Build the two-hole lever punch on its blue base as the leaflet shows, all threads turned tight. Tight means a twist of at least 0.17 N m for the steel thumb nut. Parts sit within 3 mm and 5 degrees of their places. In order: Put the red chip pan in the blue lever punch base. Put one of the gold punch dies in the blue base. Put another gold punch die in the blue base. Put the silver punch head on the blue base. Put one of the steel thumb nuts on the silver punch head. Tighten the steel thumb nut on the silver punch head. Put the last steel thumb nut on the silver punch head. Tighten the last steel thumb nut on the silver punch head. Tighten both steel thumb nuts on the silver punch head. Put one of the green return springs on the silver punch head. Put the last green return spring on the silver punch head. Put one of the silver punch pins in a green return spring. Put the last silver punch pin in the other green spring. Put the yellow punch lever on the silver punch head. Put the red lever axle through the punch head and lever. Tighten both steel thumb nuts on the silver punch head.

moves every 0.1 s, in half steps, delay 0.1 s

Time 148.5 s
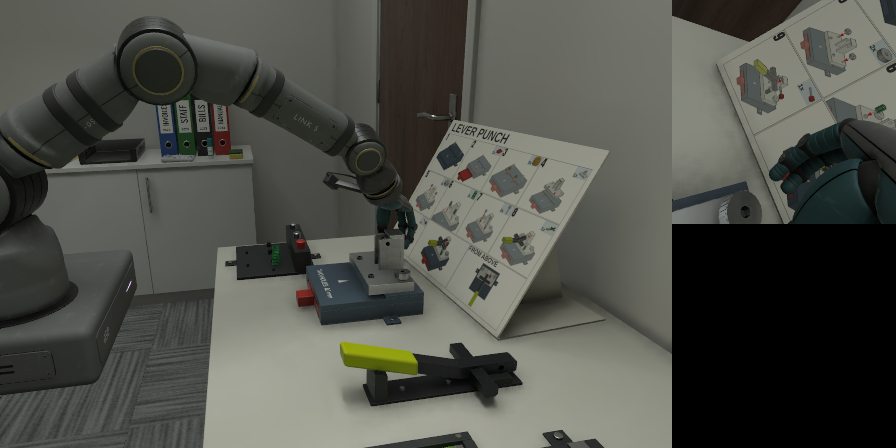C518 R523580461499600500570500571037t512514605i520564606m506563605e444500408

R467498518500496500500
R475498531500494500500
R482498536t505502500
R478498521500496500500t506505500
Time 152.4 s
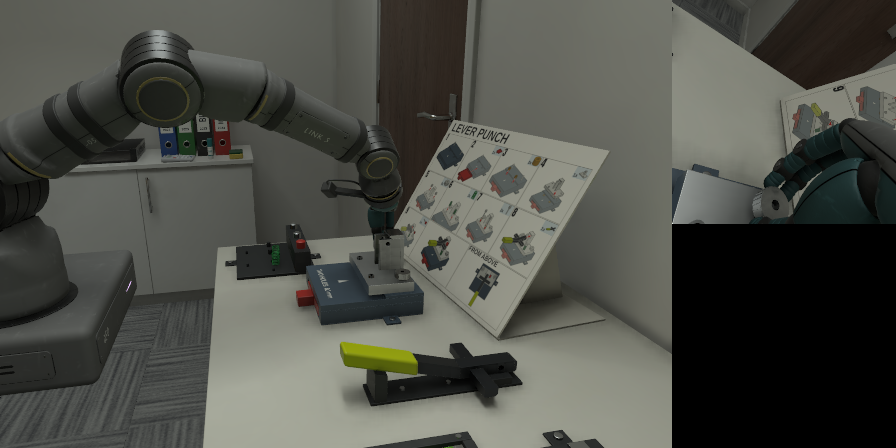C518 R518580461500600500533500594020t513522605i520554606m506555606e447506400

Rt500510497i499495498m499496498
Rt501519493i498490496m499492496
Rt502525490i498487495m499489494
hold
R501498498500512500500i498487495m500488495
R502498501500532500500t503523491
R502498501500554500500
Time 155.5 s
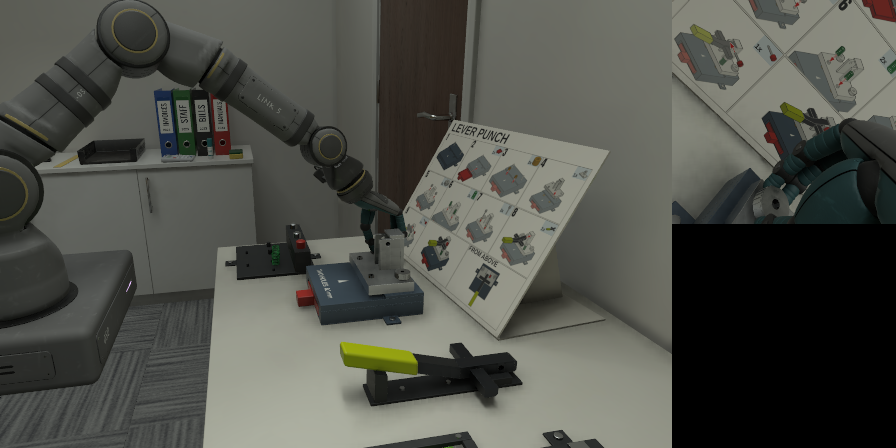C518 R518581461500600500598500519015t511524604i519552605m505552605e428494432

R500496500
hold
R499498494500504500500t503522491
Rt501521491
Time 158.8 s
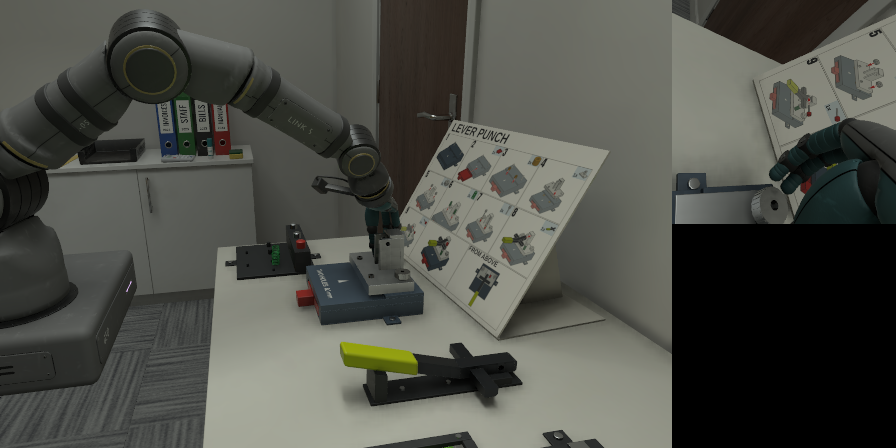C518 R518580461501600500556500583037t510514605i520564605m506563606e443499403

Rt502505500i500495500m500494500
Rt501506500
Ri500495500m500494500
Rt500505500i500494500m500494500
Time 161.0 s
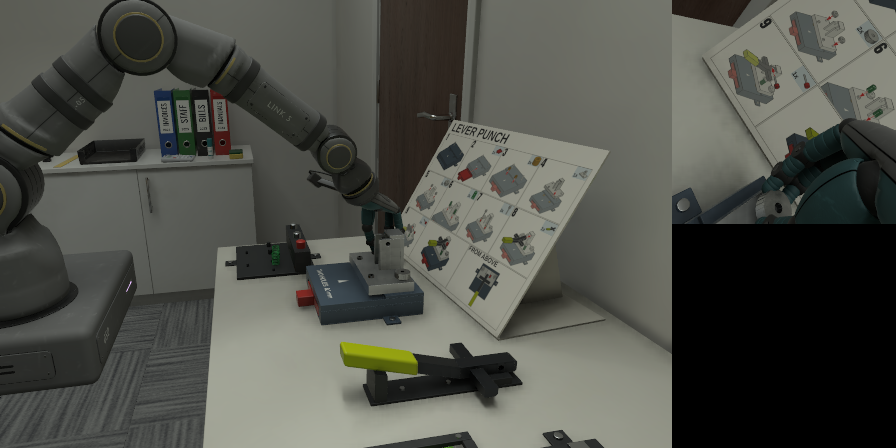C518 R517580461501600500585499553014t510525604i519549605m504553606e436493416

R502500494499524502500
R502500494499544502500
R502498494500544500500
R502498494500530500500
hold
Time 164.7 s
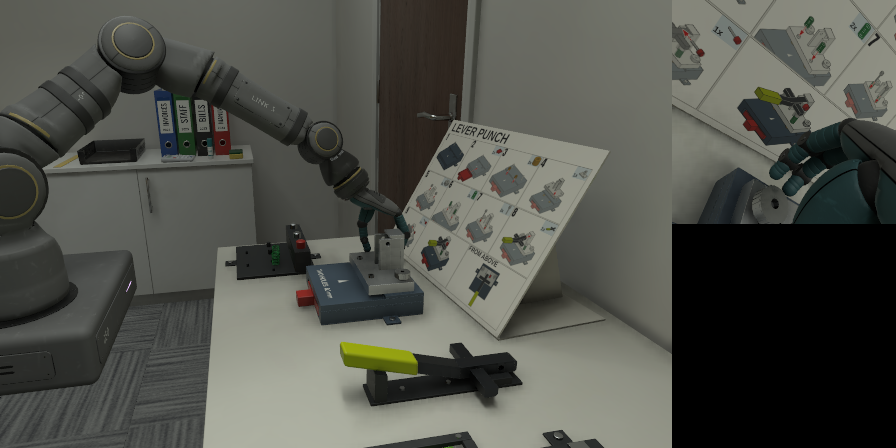C518 R518580461500600500600500492038t512514604i520565605m504564606e423498442

Rt500501500
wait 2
R500502497500464500500
R500504497499426502500
R500502497499396502500
R500500497500382500500
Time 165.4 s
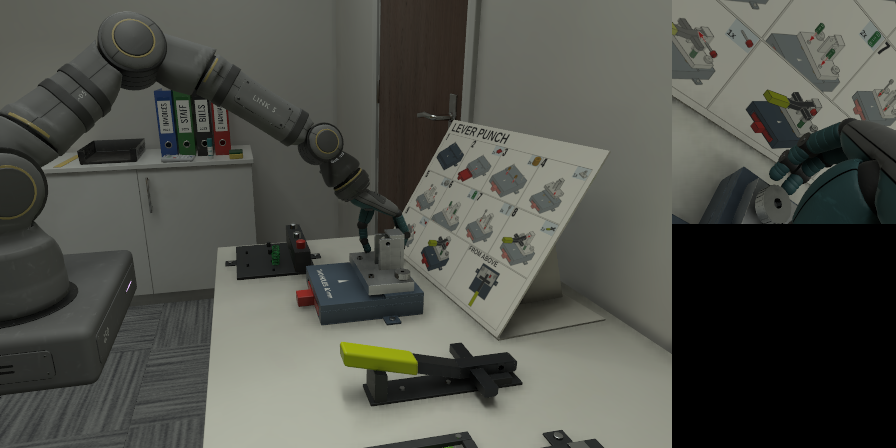C518 R517581461500600500600500506036t514515604i520564605m505563606e426496437

R501498498501378498500
R504496498504376498500t495498500
R507496497505378496500t493497500
R508494496507384497500t494496500
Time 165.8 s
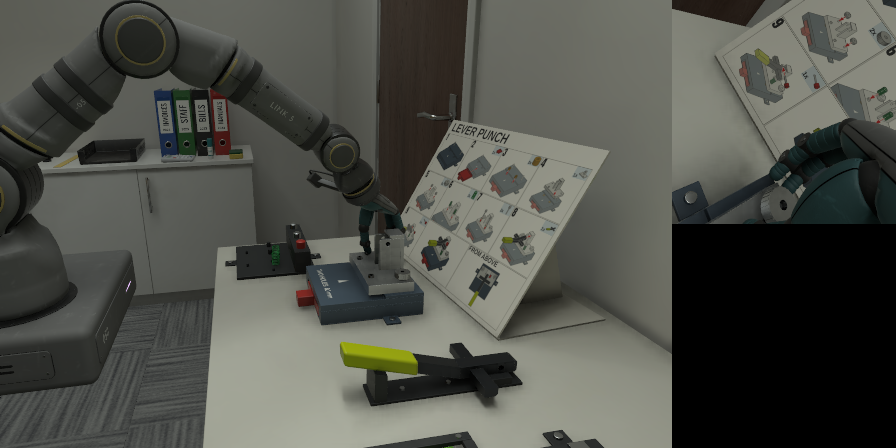C518 R517581461498600498582503557034t517517604i520564605m505563606e438495413

R506494495507414497500
Rt498498501
Rt501500500
Rt502501500
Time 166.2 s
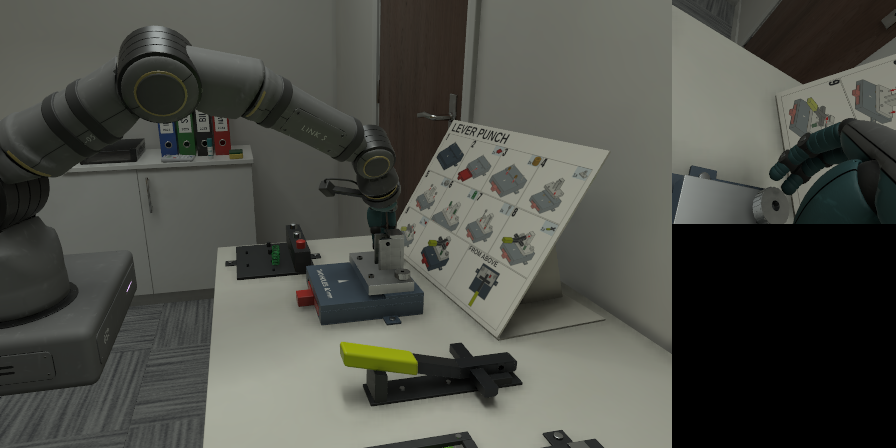C518 R518580460500600500536500593038t510514604i520564605m505563606e447505400

R500500500500498500500
hold
hold
Rt501505500i500496500m500494499
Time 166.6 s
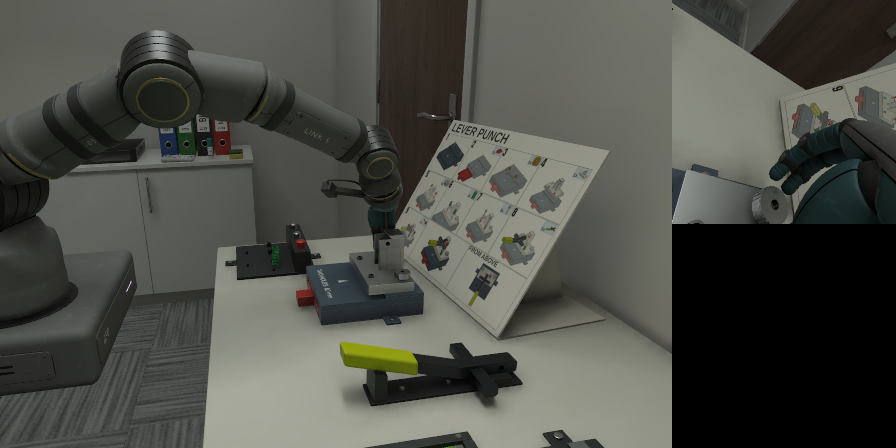C518 R518580460500600500533500594037t512515604i520564605m505563606e447506400

hold
Ri500495500m500495500
Rt500504500i500496500m500496500
Rt500503500i500496500m500496500
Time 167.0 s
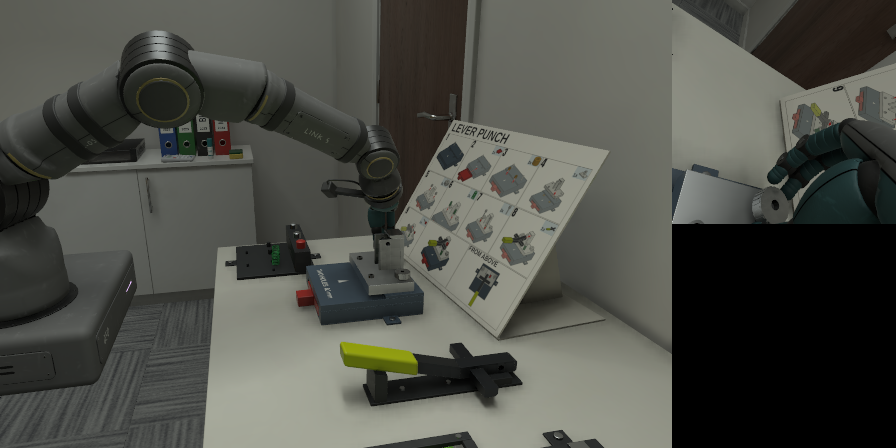C518 R518580461500600500533500594027t513519604i520560605m505558605e447506400

Rt500503500i500496500m500495500
Rt500504500i500496500m500495500
Ri500496500m500496500
Rt500499500i500496500m500501500
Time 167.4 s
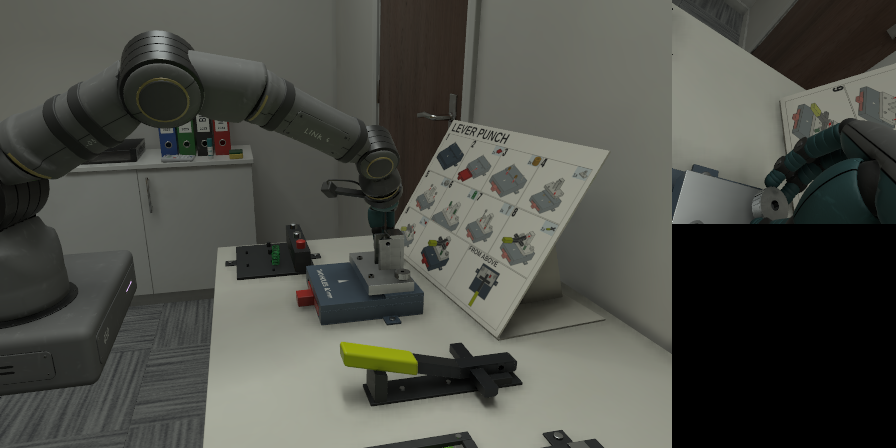C518 R518580461500600500533500594020t513522604i520555605m505554606e447506400

Ri500496500m500501500
Ri500495500
Rt500505499i500499499m500497499
Rt501511498i499496499m500494498
Rt501513497i499496498m500493497
R501498498500512500500t501512497i499494498
R500498500500534500500t501514496i499493497m500493497
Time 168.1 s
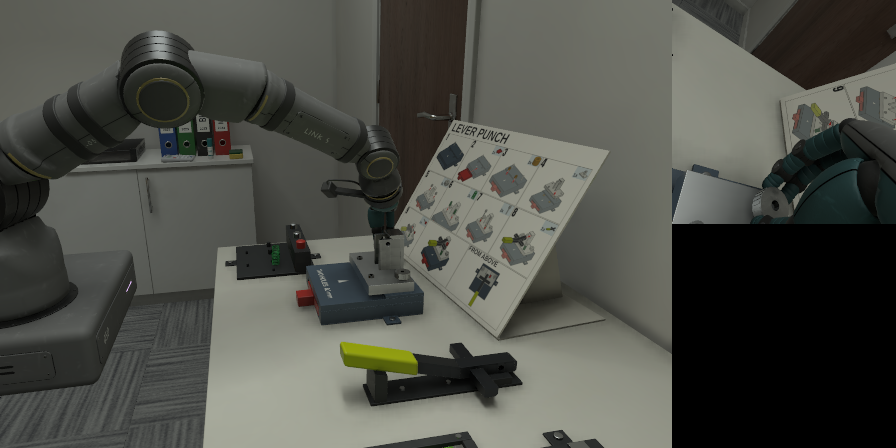C518 R518581461500600500533500594017t513523604i520552605m505553605e447506400

R500498500500556500500t501516495i499492497m500492497
R500498500500570500500i498493498
R501498498500564500500
R501498498501544498500t505517495m499490496
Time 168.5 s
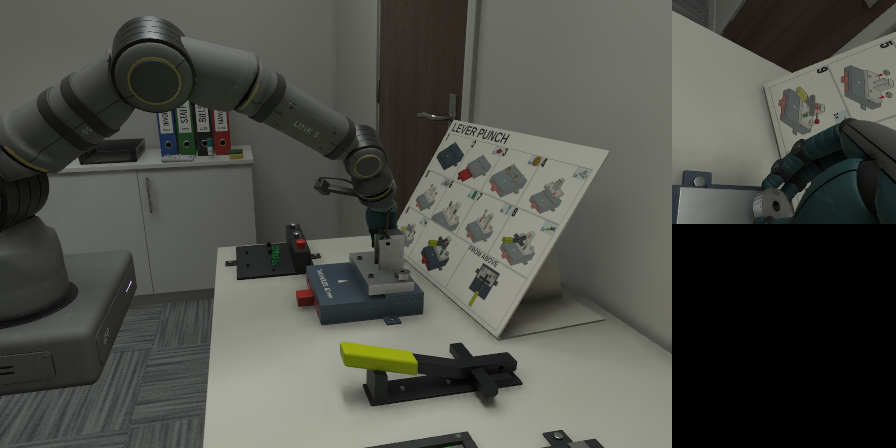C518 R518581461500600500554500584015t510524604i520550605m506553605e444500402

Rt507520493i498492497m499489495
Rt509522492m499488494
R502498497t509523491i498491496m499487494
hold
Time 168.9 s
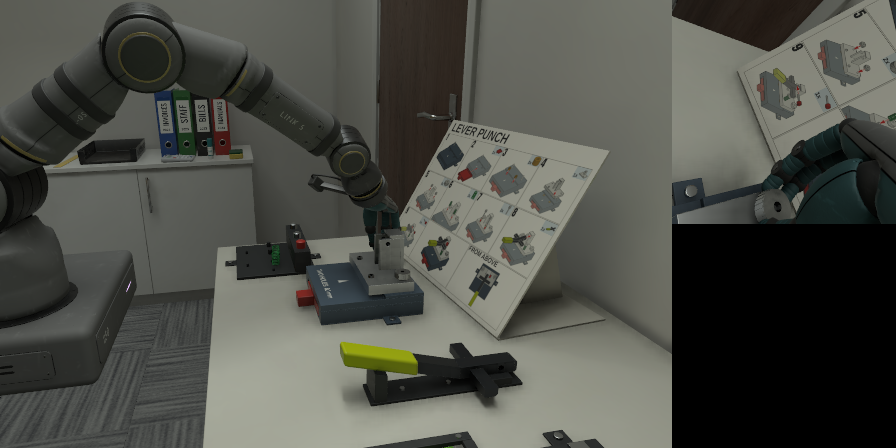C518 R517581461501600500568499573015t508524604i520550605m505553605e441497406

R502498497500504500500t510523491
R502498497499524502500
R502498497500542500500
R504498498500542500500t511522491i498490496
hold
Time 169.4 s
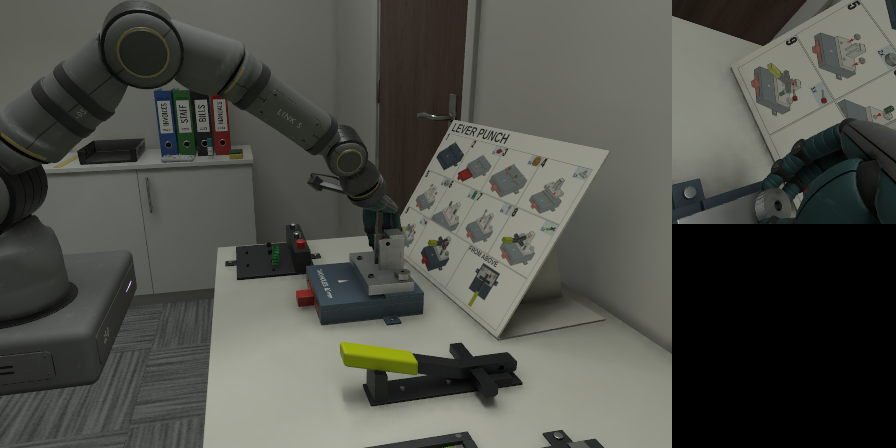C518 R517581461500600500572500569014t508525603i520550605m505553605e440495409

hold
Rt512522492i497488496
hold
hold
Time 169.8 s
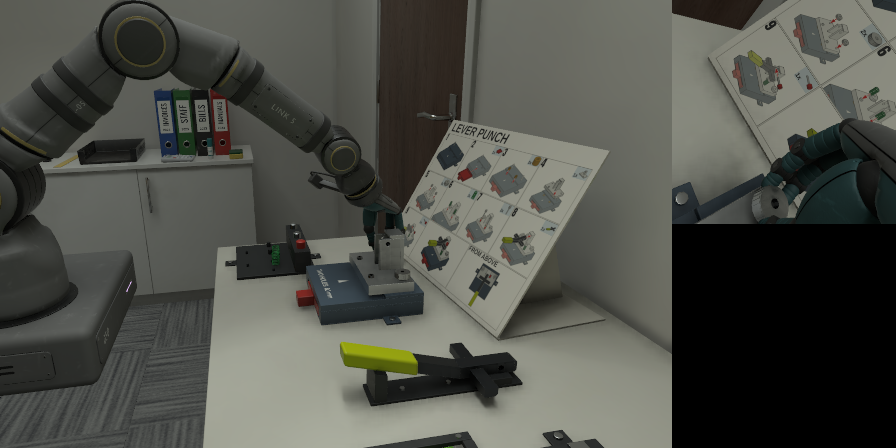C518 R518581460500600500582499557014t509525603i521551605m505552605e438494413

R498500499500524500500t513523491
R498500499500544500500
R497498500500544500500
R499498502500530500500
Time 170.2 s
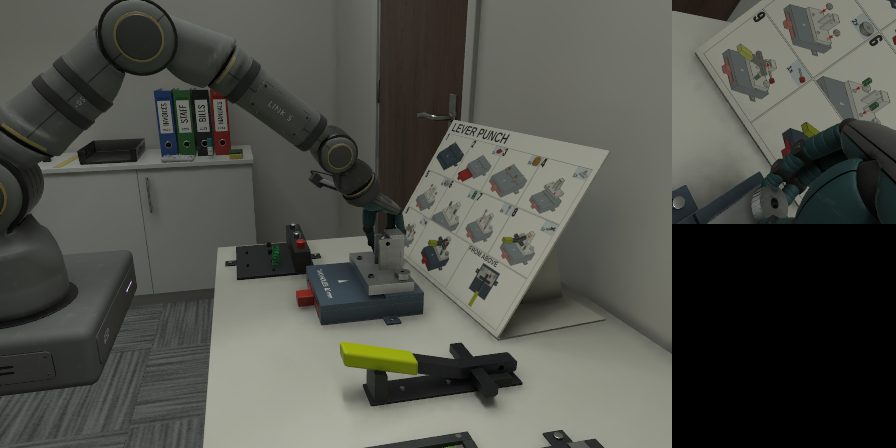C518 R518581460500600500588500547014t509525603i521551605m505552605e436493416

Rt515523491i497487495m500490496
R498498503
hold
hold
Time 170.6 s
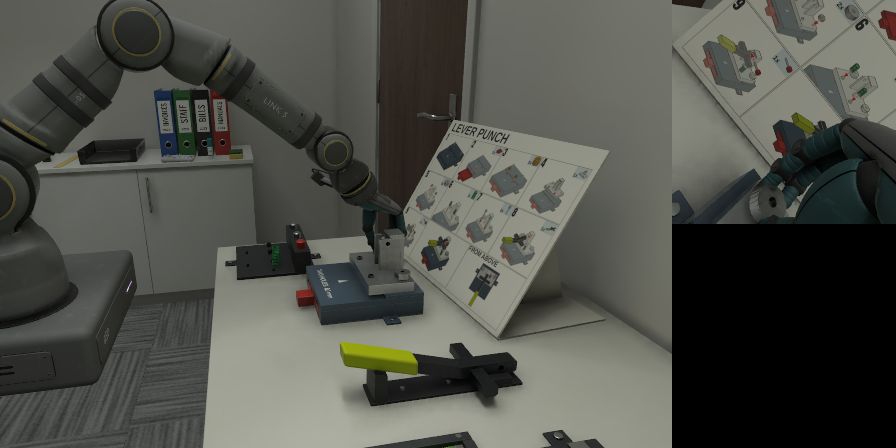C518 R518581460500600500592499539013t508525603i521552605m505550604e433492422

R496500502499524502500
R498498503500544500500
R497498505500544500500t516523491i496486494
hold
R497498505500514500500
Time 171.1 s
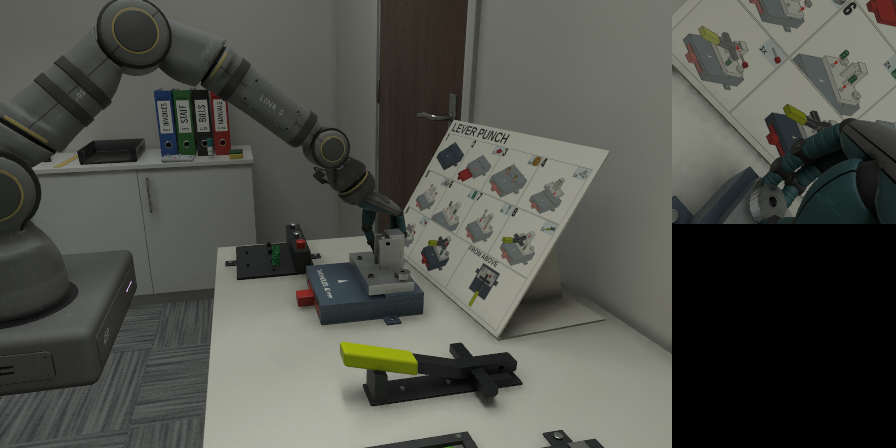C518 R518581460500600500597500525013t507526603i521552605m505550604e430493429

hold
R496498509i498484494m499495497
hold
Rt509511497i499492498m500497499
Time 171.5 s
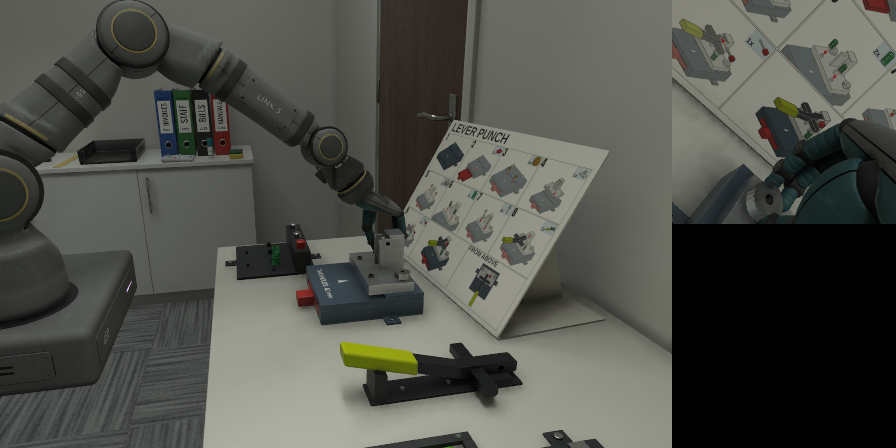C518 R518581459500600500598500519011t509527603i520553605m505548604e429494431

R496498509500500500500t499500500i499500500m501500501
Rt500499500i499501500m501502501
R496498509t501498500i499501500m500502500
Rt502498500i499502500m500502500
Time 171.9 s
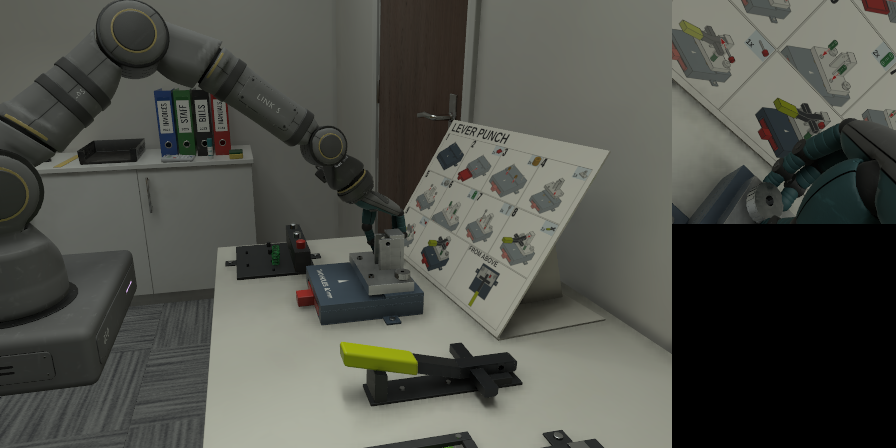C518 R518580460501600500598499518014t506525603i520554606m505549604e428494431

Rt502498500i500503500m500502499
Rt504492500i500509499m500510499
Rt505490501m500513500
Rt504492501i500506500m500514500
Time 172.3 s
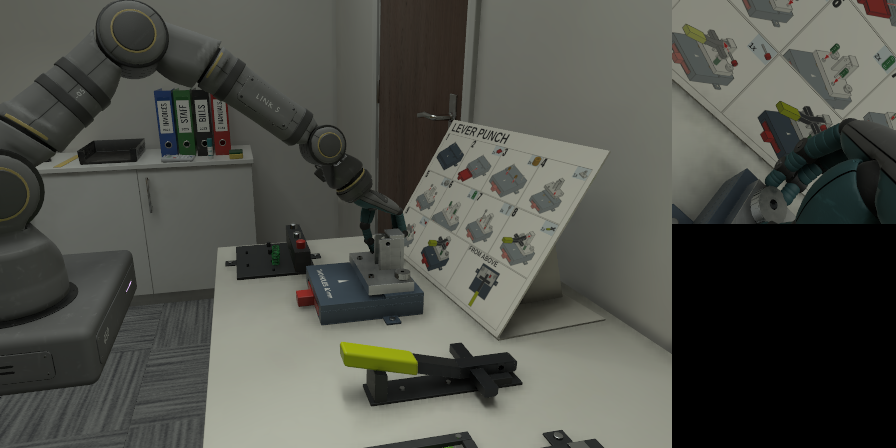C518 R518580460501600500598499518020t508522604i519556606m505553604e428494432

Rt502497501m500506501
Rt501500500m500501501
Rm500498501
hold
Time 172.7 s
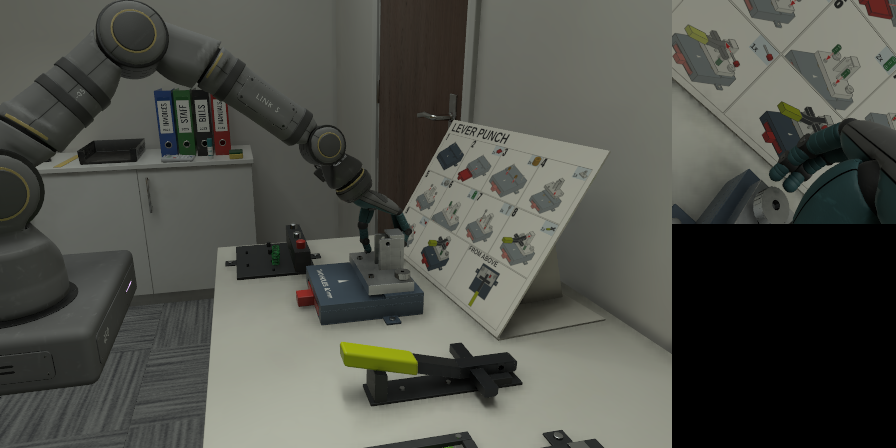C518 R518580461500600500598500519037t512515604i520564606m505565605e428494432

hold
hold
hold
R502500497
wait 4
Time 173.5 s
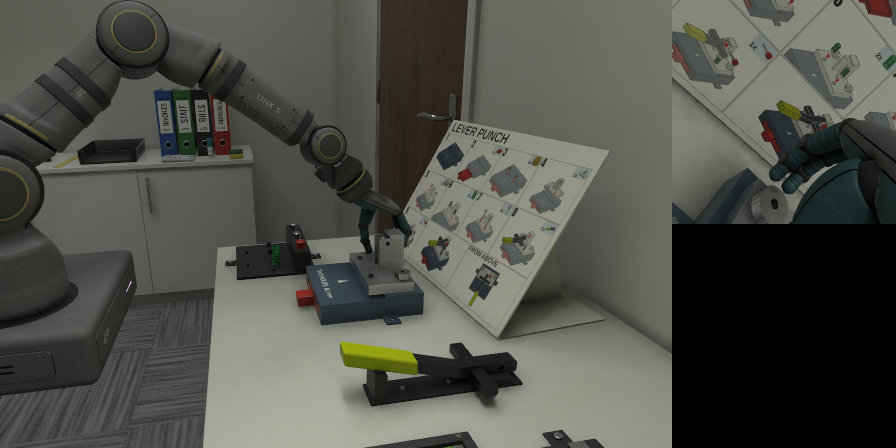C518 R518580460500600500598500519036t513515604i520564606m505564605e428494432

R498502499500472500500
R498502499499442502500
R500500497500416500500
R500498497500406500500
R502498497501402498500
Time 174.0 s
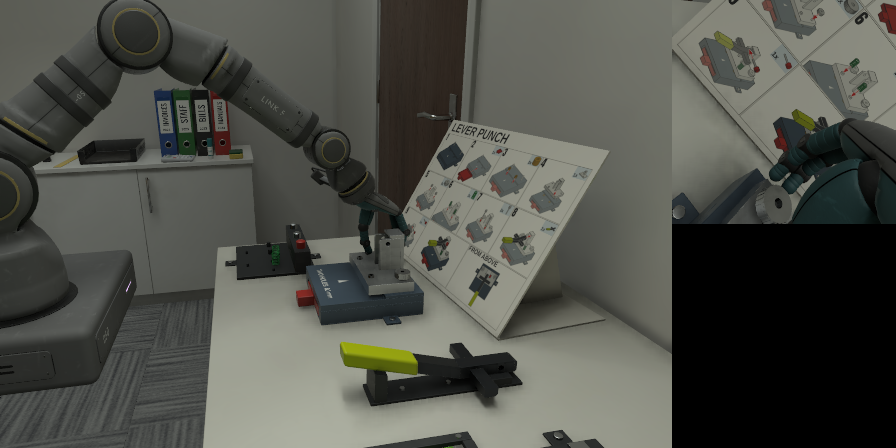C518 R517581461499600499592501540035t514516604i520564606m505564605e433493422

R504496498503406500500t497498501
R505496496504430498500
hold
Rt498499500
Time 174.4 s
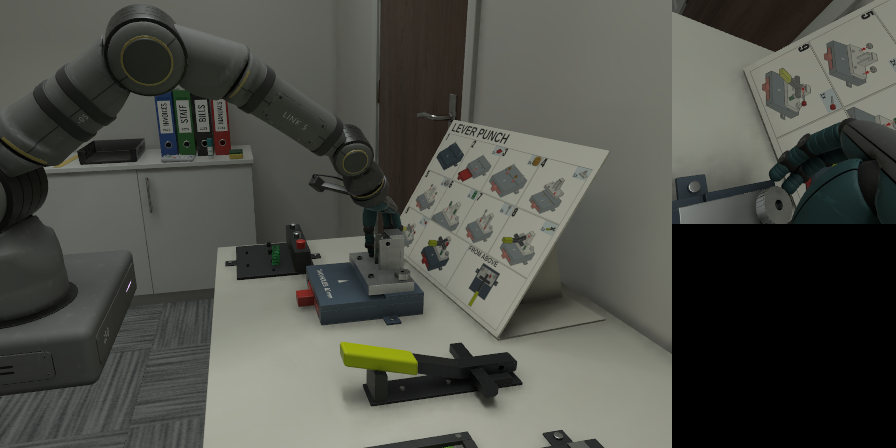C518 R517581461500600499562501578037t513515605i520564606m505564605e443498405

Rt499500500
Rt500501500
R500498500t501501500
Rt501507500i500494500m500495500
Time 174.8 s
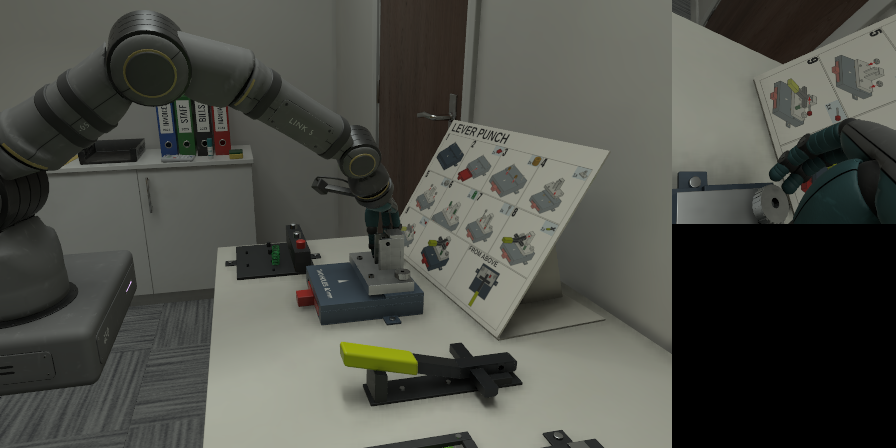C518 R518581460501600500556500583037t511514605i520564606m505564605e444500402

hold
Rm500495500
Rt500506500i500494500m500495500
Rt500506500i500494500m500495500
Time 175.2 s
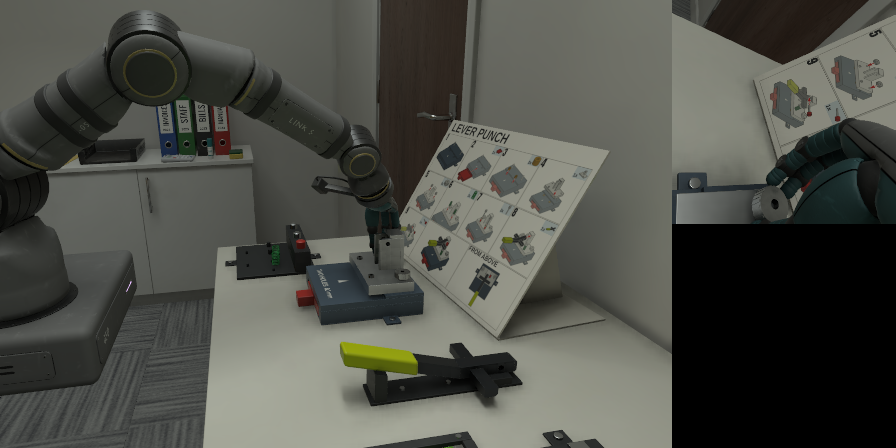C518 R518580460501600500556500583026t512520605i520558606m505559605e444500402

Ri500494500m500495500
Rt500500499i500494500m500495500
Ri500499499m500495499
Rt500505499i500497499m500499499
Rt501515497i499493498m500496498
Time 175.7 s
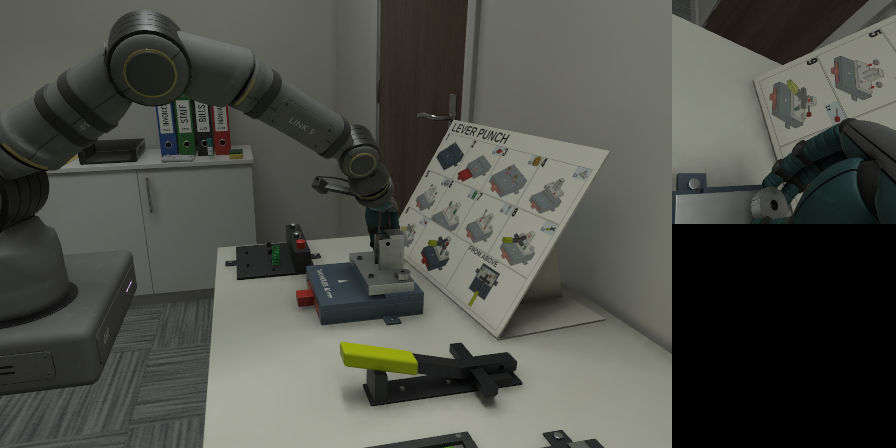C518 R518580461501600500556500583019t512522605i520554606m505553606e444500402

Rt502523493i498489497m500493497
Rm500492497
R500500500500512500500i498489496
R500500500500534500500t503520493i498488496
R500500500500556500500m500492497
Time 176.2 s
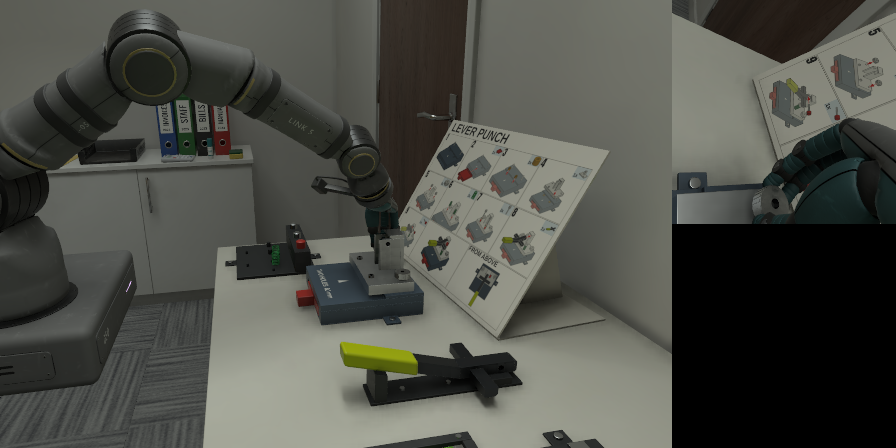C518 R518580460501600500559500581016t512525605i520553606m505553605e444500402

R501500498500570500500t504521493
R501498498500564500500t505523492i498487496m499490496
Rt507526490i498486495m499488495
R502498497500522500500t509526490i498487495
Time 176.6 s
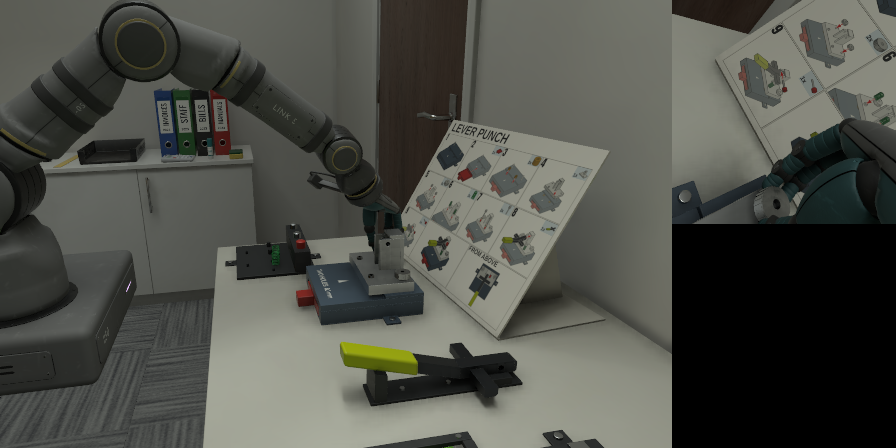C518 R517581461500600500582500558014t507526604i520552606m505553605e438494411

Rt511526490
Rt512526490m499488494
R501498498
hold
R501498498500504500500t513526489
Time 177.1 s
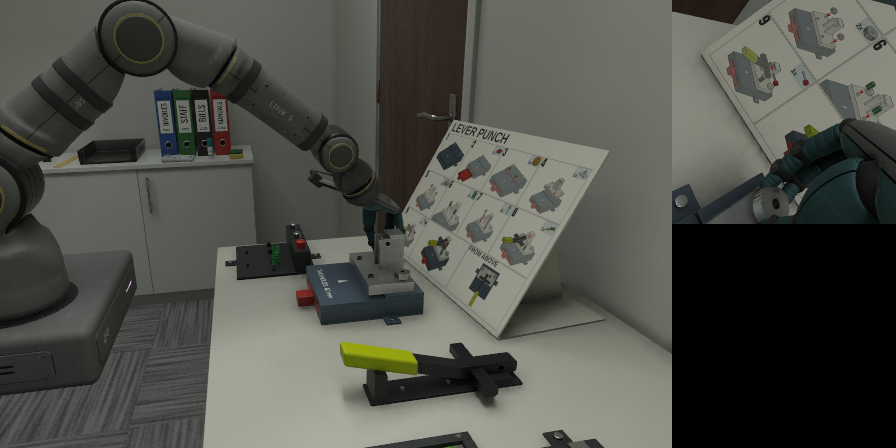C518 R518581461500600500585500553014t507526604i521551605m505553605e436493415

R501500498500524500500
R501500498500544500500
R500498500501542498500
R500498500501528498500t514526489i496486494
